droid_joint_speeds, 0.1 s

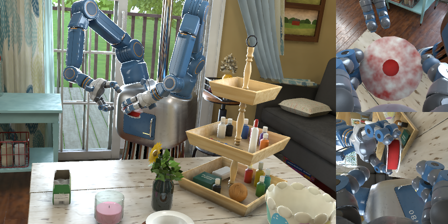R joints 2 44 -10 118 62 63 13, 378 -20 316, -14 93 -35, 18 -33 -93, 65, tips 0 -45 116, 15 43 118, -15 43 118. L joints -1 34 -19 133 70 47 -87, 356 78 292, 8 -80 -60, -99 3 -17, 78, tips 0 50 116, 15 -49 118, -15 -52 117. Torso joints 18. Camera 1745 958 743, -86 -44 -27, -48 88 8

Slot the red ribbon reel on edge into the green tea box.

[0.00, 0.00, 0.00, 0.00, 0.00, 0.00, 0.00, 0.43, 0.000, 0.000, 0.000, 0.000, 0.000, 0.000, 0.000, 0.000, 0.000, -0.01, -0.01, 0.00, 0.00, 0.00, 0.00, 0.02, 0.45, 0.000, 0.000, 0.000, 0.000, 0.000, 0.000, 0.000, 0.000, 0.000, 0.000]
